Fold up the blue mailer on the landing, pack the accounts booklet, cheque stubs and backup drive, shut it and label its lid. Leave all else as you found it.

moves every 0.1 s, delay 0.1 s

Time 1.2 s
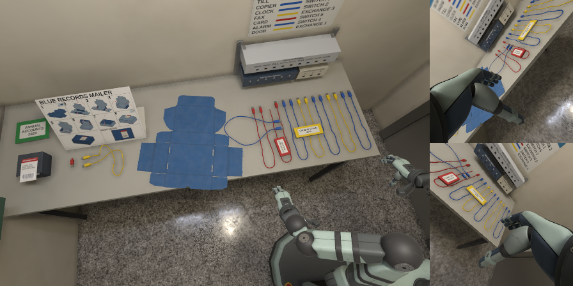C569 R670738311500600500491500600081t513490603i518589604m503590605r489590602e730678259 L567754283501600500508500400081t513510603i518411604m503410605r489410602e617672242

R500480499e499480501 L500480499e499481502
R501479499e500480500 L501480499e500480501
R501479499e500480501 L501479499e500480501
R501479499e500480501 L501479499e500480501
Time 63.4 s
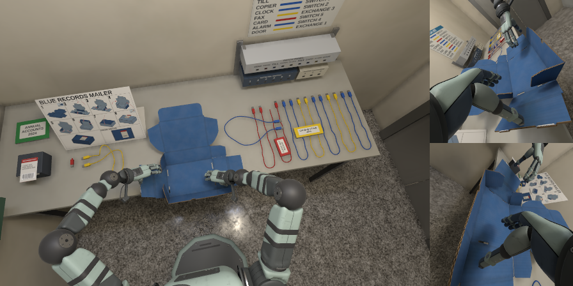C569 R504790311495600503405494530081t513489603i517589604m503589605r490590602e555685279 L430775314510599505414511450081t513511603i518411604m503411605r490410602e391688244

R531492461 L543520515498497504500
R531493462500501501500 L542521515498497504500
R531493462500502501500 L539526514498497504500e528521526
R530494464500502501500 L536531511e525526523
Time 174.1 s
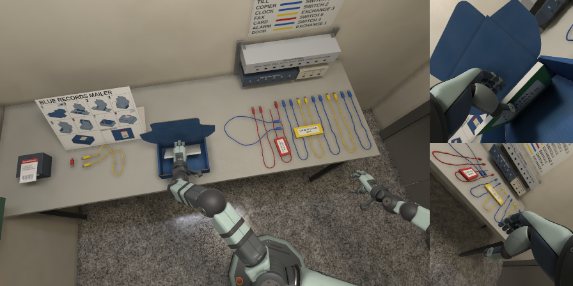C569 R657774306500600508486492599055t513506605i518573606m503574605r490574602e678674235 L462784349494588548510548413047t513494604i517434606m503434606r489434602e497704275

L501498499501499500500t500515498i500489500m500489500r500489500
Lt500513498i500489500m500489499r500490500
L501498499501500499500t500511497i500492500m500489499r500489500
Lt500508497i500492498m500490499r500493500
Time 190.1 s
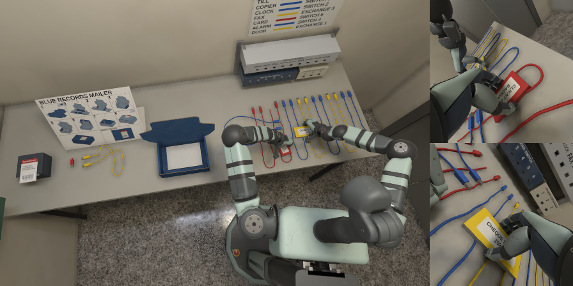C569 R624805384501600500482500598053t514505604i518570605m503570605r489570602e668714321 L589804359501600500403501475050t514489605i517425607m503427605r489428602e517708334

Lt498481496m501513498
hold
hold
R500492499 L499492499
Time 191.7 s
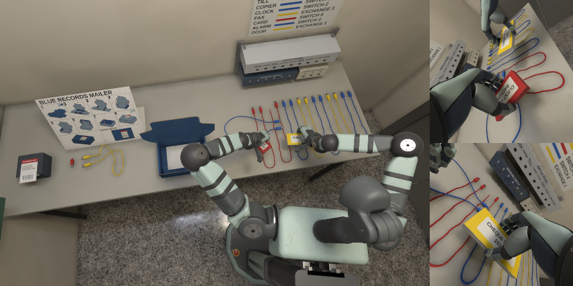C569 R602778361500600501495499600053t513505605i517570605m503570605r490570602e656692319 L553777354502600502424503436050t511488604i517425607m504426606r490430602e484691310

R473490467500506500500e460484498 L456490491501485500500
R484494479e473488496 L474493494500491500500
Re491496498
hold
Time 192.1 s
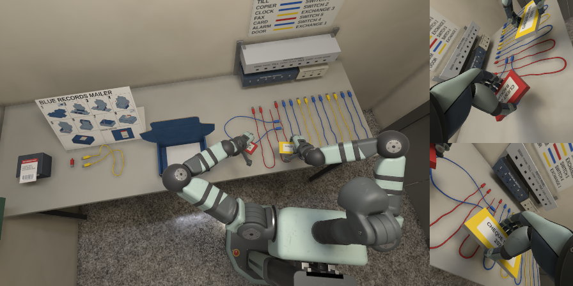C569 R591774349501600501501499600053t513505605i517570605m503570605r490570602e641686319 L537774351503600503436504423050t512488604i517425607m504426606r490430602e471694294

L504499501500500501500
hold
hold
R498498497500500500500 L498498497t502481497m500515497
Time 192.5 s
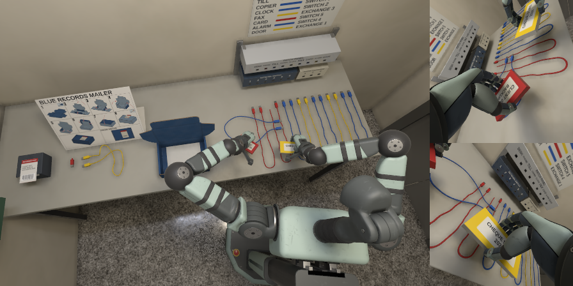C569 R593775350500600500501500600053t513505605i517570605m503570605r490570602e641686319 L538774352502600503436503423050t512488604i517425607m504426606r490430602e471694295

R499498497 L499498497
hold
hold
hold
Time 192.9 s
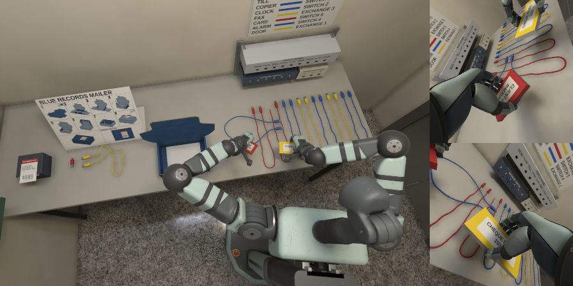C569 R592774350500600500501500600053t513505605i517570605m503570605r490570602e640686318 L538774351502600503436504423050t514488605i517425607m503426606r490430602e470694294

B500504502
Rt499523497i501487499m501494499 B499511505
B497519508
Lt499482496 B496527510
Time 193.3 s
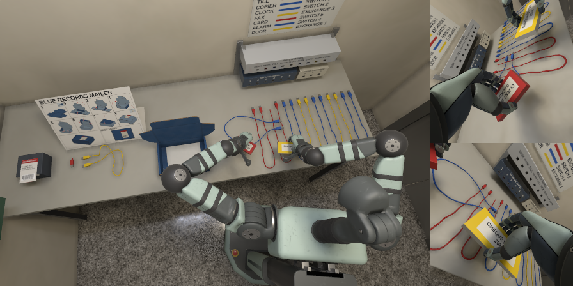C569 R589774350500600500500500600053t513505605i518570605m503570605r490570602e638686319 L535774351502600503437503422050t514488605i517425607m503426606r490430602e468694293

R496499498 B496534513
B495541516
B494546519
B493550521
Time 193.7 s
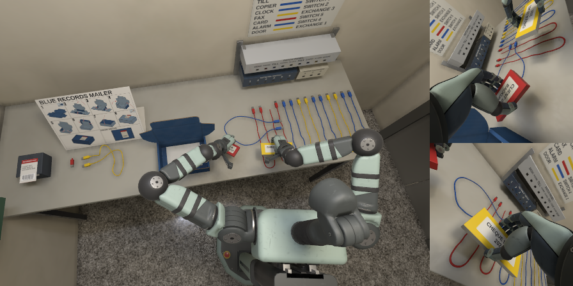C569 R567774349500600500495500600053t512505605i518570605m504570605r490570603e620686320 L513774347502600503441503420050t514488604i517425607m503426606r490430602e451694288

B492553522
B492556522
B492559523
B492559524
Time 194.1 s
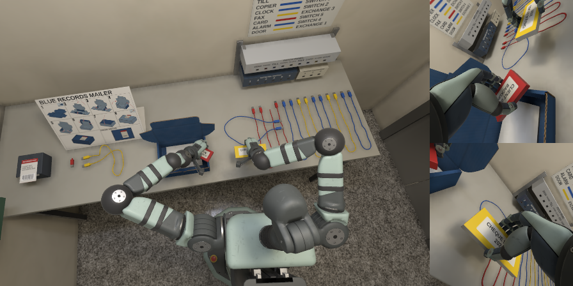C569 R535774346500600500489500599053t512505605i518570605m504570605r490570603e591686321 L481774340502600503446504416050t514488604i517425607m503426606r490430602e425694277

Rt501523498r500496499 B491558524
B492556523
Lt498482497 B493554522
B493551520
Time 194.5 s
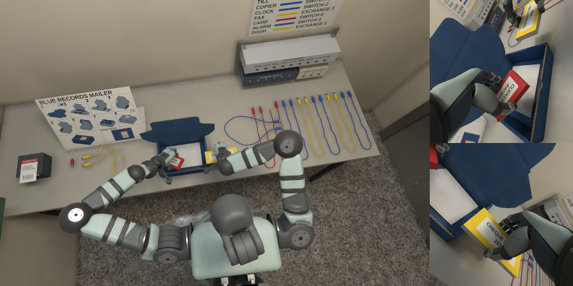C569 R501774340500600500481500598053t513505605i518570605m504570605r490570602e559686319 L448774331502600503453504412050t514488604i517425607m503426606r490430602e397694263

B493546518
B494540516
B496533514
B497526511
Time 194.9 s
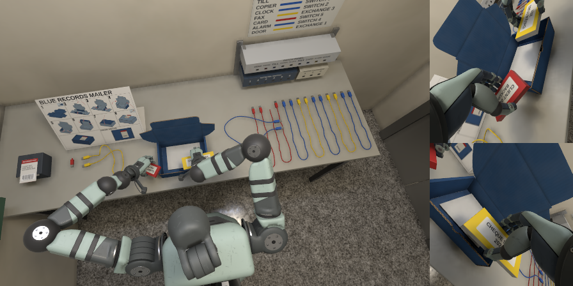C569 R476774334500600500476500597053t513505605i518570605m504570605r490570602e534686316 L423774322502600503457504410050t512488604i517425607m503426606r490430602e375694251

Rt502523498i499487499 B498520508
B498512505
hold
hold
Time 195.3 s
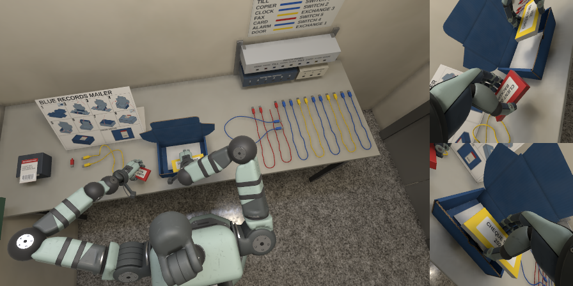C569 R467774331500600500474500597053t514505605i518570605m504570605r490570602e523686314 L414774318502600503459504409050t512488604i517425607m503426606r490430602e366694246

hold
hold
hold
hold
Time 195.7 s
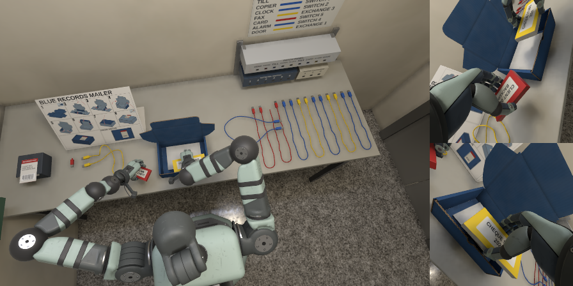C569 R468774331500600500474500597053t514505605i518570605m504570605r490570602e523686314 L416774318501600503459503409050t512488604i517425607m503426606r490430602e366694245

hold
hold
Lt501482497r499499500
hold
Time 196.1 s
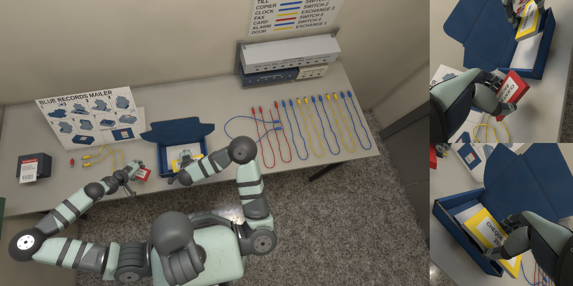C569 R467774331500600500474500597053t514505605i518570605m504570605r490570602e523686314 L415774318501600503459504409050t512488604i517425607m503426606r490430602e365694245

R499502502
R489512514499501500500t500523497
R481523526497502501500
R482530528497502501500
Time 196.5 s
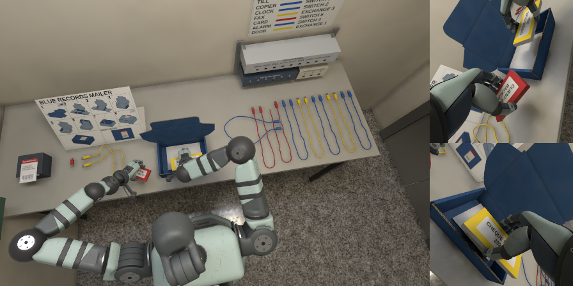C569 R464778336500600499475501597053t514505605i518570605m504570605r490570602e521688315 L415774318501600503459504409050t513488604i517425607m503426606r489430602e365694245

R486532522
R493531513500501501500
R498529506
R501524502500500500500
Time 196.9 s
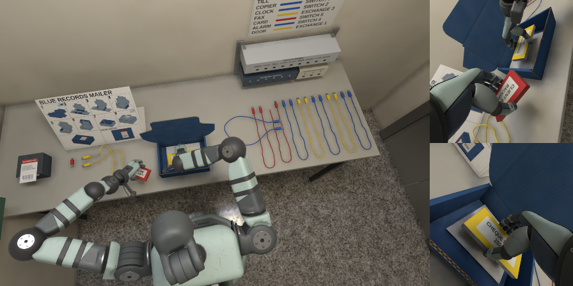C569 R459793345500600497477503597053t514505605i518570606m504570605r490570602e516700319 L415774318501600503459504409050t513488604i517425607m503426606r489430602e365694245

R501519500
R501514500
R501509500e500512503
R501504499e501507502
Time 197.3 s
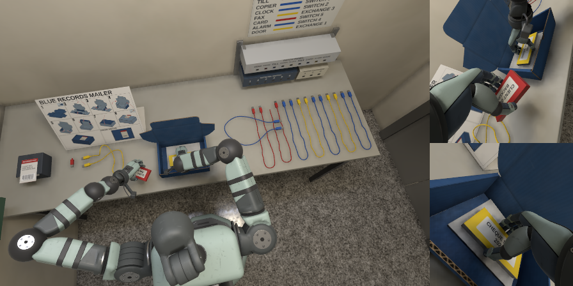C569 R459801345500600496477503597053t514505605i518570606m504570605r490570602e513706320 L415774318501600503459504409050t513488604i517425607m503426606r489430602e365694245

Rt499523497 Lt499482497
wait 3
Lr501500500
R502499500
R503500501
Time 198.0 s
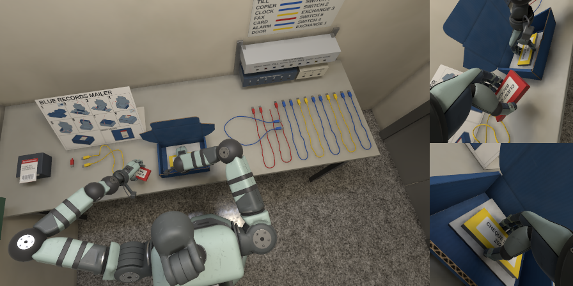C569 R459802345500600497477503597053t513505604i518570606m504570605r490570602e514708320 L415774318501600503459504409050t513488604i517425607m503426606r489430602e365694245

hold
R502499500
hold
hold
Rt499516499i500491499m500496500r500497500
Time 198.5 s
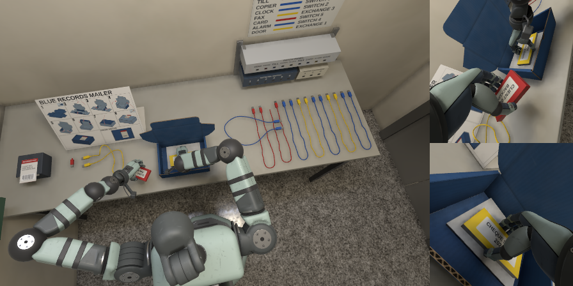C569 R459802346500600497477503597053t513505604i518570605m504570605r490570602e514708321 L415774318501600503459504409050t513488604i517425607m503426606r490430602e365694245

Rt500505500i500497500m500499500r500499500
R501498499t500499500i500501500m500501500r500501500
hold
R501498499i500501500m500501500r500501500
R501497499t500499500i500501500m500501500r500502500
R501492499t500497500i500504500m500503500r500504500
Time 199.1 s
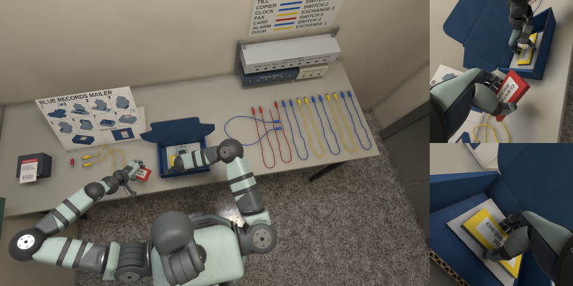C569 R459801346500600497477503597057t513502604i518572605m504572605r490571602e514707321 L415774318501600503459504409050t513488604i517425607m503426606r490430602e365694245

R502487499t500494500i500508500m500508500r500509500 L503499500500499500500
R502479498t500493500i500510500m500510500r500510500 L514500505500496500500
R503471496t500496500r500508500 L527501510500493500500
R514466496500497501500 L533502512499492501500
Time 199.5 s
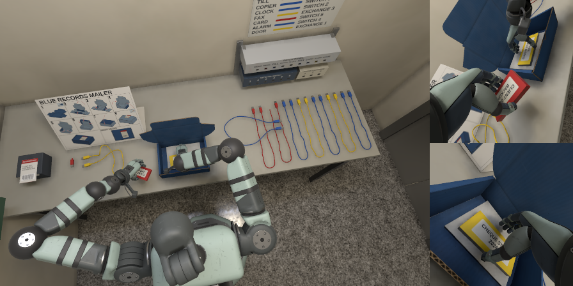C569 R459796345500600497477503597070t513497604i518580606m504579605r489579602e515703320 L417774319502600503462504408050t513488604i517425607m503426606r490430602e367692248

R527468496500494503500 L534501513499491501500
R539477496500491504500 L534501513500491500500
R548486496500488504500e569495501 L533501512500491500500
R550490496500487504500 L531502512499491500500
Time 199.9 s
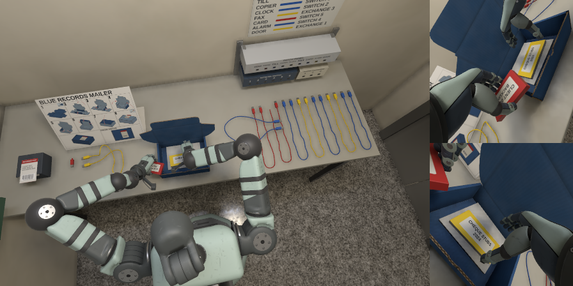C569 R469783344496600497469502595075t513495604i518583606m504582605r489583602e531693319 L431776325500600502474502403050t513488604i517425607m503426606r490429602e381683267

R550491496500488504500 L531502513500491500500
R549491497499488504500 L532502512500491500500
R549491497499488504500 L532501511500491500500
R550490497500487504500 L531501512500491500500
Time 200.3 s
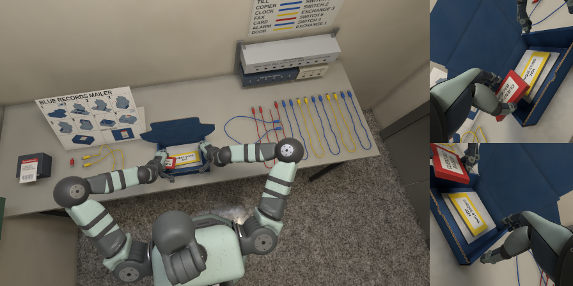C569 R491779343491599495451500587075t513495604i518583606m504582605r489583602e565695314 L445777331500600501488500401050t513488604i517425607m503426606r490429602e400679282

R549491497500487504500e563526459 L531501512499491500500
R549491497500488504500 L531502512499491500500
R545492497500489504500 L528502511500491500500
R527494497500493502500 L516501506
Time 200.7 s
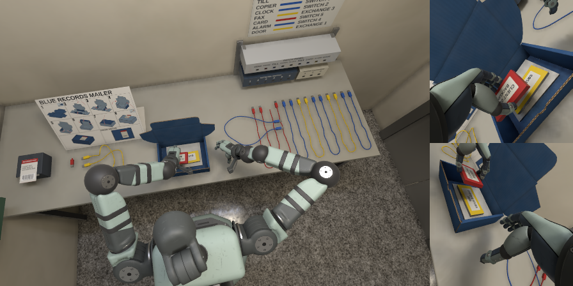C569 R513775341485599493436496576075t513495604i518583606m504582605r489583602e594705296 L459778336499600499502499400050t513488604i517425607m503426606r490429602e420679290

R507498498500497500500 L504499501
R497499499
hold
hold
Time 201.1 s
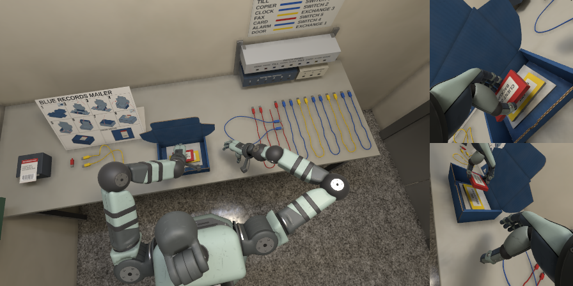C569 R519774340483598492430494572075t513495604i518583606m504582605r489583602e599709289 L463779338499600499506499400050t513488604i517425607m503426606r490429602e425680291

L501499499500500500500
R502499499
R501499499
hold
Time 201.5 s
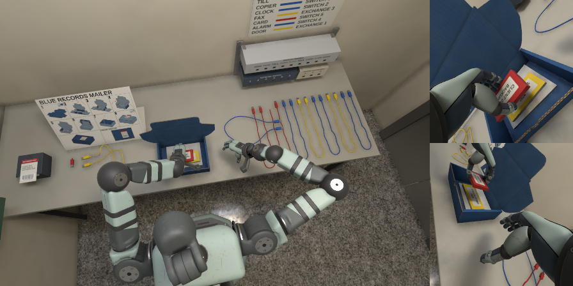C569 R520774341483598492431494572075t513495604i518583606m504582605r489583602e599709289 L463779338499600499506499400050t513488604i517425607m503426606r490429602e425680291

hold
hold
hold
L500509503501501505500e510510508
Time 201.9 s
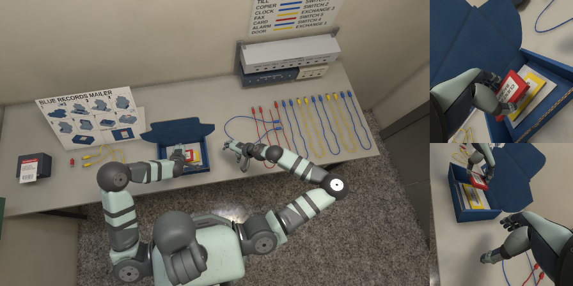C569 R520774341483598492431494572075t513495604i518583606m504582605r489583602e599709289 L463779338499600499506499400050t513488604i517425607m503426606r490429602e425680291

L499520507501501510500
L499528507500501507500
L499530505
L498526502
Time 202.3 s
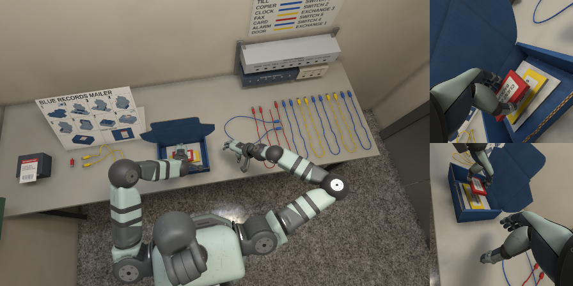C569 R520774341483598492431494572075t513495604i518583606m504582605r489583602e599709289 L463787341490599499505500400050t513488604i517425607m503426606r490429602e431686296

L498520500501500500500
L499514498
L501509498
L500504499
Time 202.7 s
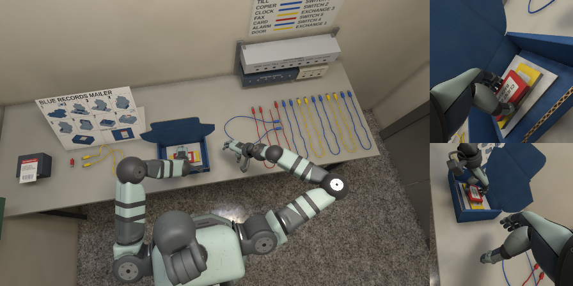C569 R520774341483598492431494572075t513495604i518583606m504582605r489583602e599709289 L462797342490599500505500400050t513488604i517425607m503426606r490429602e434693299

hold
hold
hold
hold
hold
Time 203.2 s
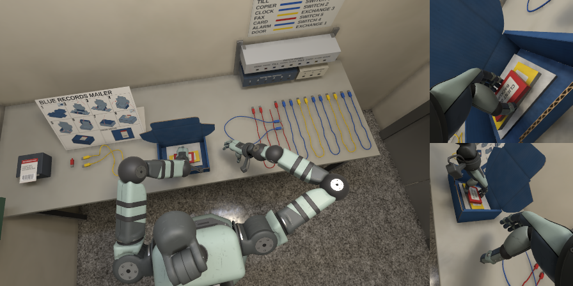C569 R520774341483598492431494572075t513495604i518583606m504582605r489583602e599709289 L462798342490599500505500400050t513488604i517425607m503426606r490429602e434694300

L499500500
hold
hold
hold
R497499506498503504500t499504500i500497500m500496500r500496500 Lt499491499i500502500m501508498
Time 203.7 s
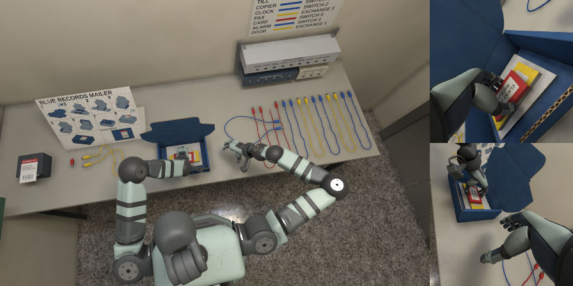C569 R520774341483598492431494572075t513495604i518583606m504582605r489583602e599709289 L462798342490599500505500400050t513488604i517425607m503426606r490429602e434694300

R495498514496505507500t499508500i500494500m500493500r500493500 L499498499t501500500i500501500m500501500
R495497517495505508500t500510500i500491500m500495500r500490500 Lt500501500i500499500m500499500r500499500
R495497517495506509500t500505500i500496500m500495500r500495500 L500498499
R495497517496506509500t500505500i500496500m500495500r500496500 L500498499t499500500i500498500m500499500r500498500
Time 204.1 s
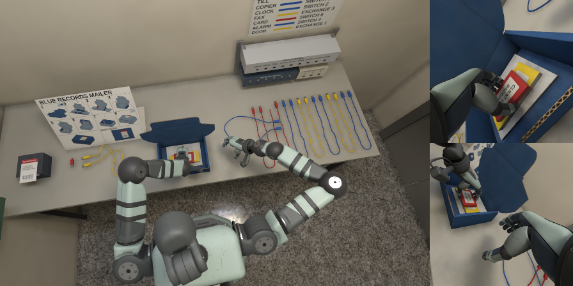C569 R518774346475596488435492576062t513502605i518577606m504577605r490576602e598709291 L462798342490599500505500400053t513490604i517425607m503425606r490430602e434694300

R495497516496506509500i500499500m500499500 L500497498t500501500m500499500r500498500
R495497516495506509500t501516499i500492500m500496500 L499493498t500505500i500496500m500495500r500494500
R495497516495505509500t500501500i500499500m500498500 L499489499500502500500t500510500i500493499m500493500r500490500
R495497516496505509500t500506500i500496500m500496500 L498490500500509499500t500511500i500491498m500495500r500492500
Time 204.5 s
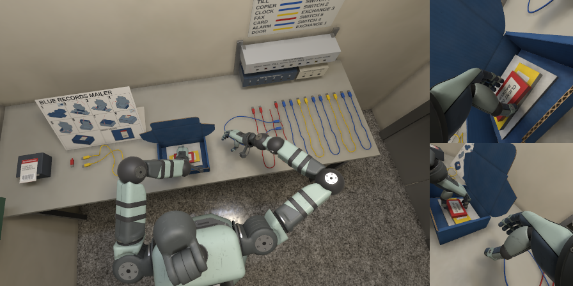C569 R516773354460590484444490582051t513509605i518572606m504573605r490573602e596710294 L462796342490599500505500400057t513492604i518422607m503423606r490426602e434693299

R495497516496506509500t500493500i500501500m499500500 L497494499500515498500i500493498
R494497516495506509500t500495500 L497497499499518498500
R494498516495506508500m500501500 L497498500499518498500t500501500i500497499
R495498516496506508500 L497499500500518498500i500499500
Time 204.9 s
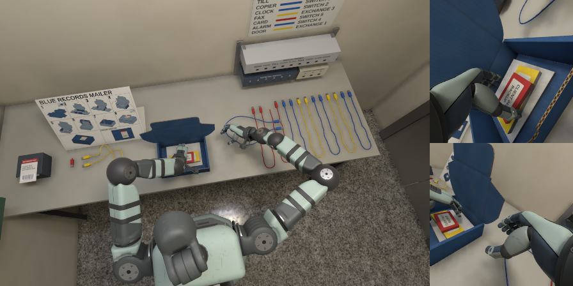C569 R514771361447583482453489587049t513509605i518571606m503571605r490573602e594711298 L462793342492600501485500401074t513503604i518413605m503419606r490419602e426690297

R495498516496506509500 L498499499500518497500i500501500e473505497
R495497516495506509500 L498499499499518497500
R495497516495506509500 L497500499499518498500i500502501
R495498516496506509500 L497500499500518498500
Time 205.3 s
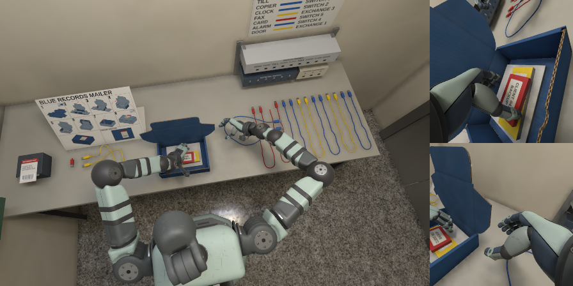C569 R512770369435574481462490592051t513507605i518571606m503572605r490573602e591713301 L462793343496600502459500409074t513503604i518413605m503419606r490419602e414690296

R495498516496505509500 L497500499500518498500i500503500
R494498517495505508500 L498500500500518498500i500503500
R493498518495506508500 L497501500499518498500i500503500
R488498520497505506500 L497503499499515499500i500502500
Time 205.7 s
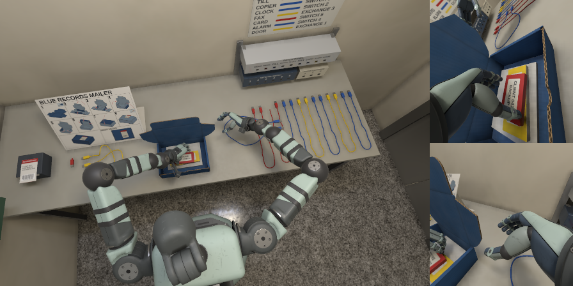C569 R510770377424563482471492595051t513507605i518571606m503572605r490573602e588717305 L461793343500600502435501424073t513503604i518417605m503419606r490419602e408692294

R482498521498503504500 L498505499500511499500
R475499511 L499506499500506499500
R472499500 L499507498
R481498496 L499504498
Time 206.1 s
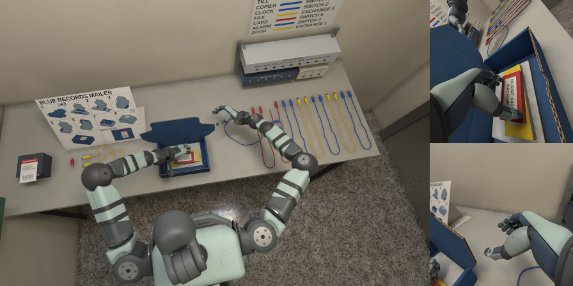C569 R502769386419557484476494597052t513507605i518571606m503572605r490573602e580719312 L460796343502600501423502436071t513503604i517419605m503419606r490419602e406695295

hold
Lt500499500
hold
hold
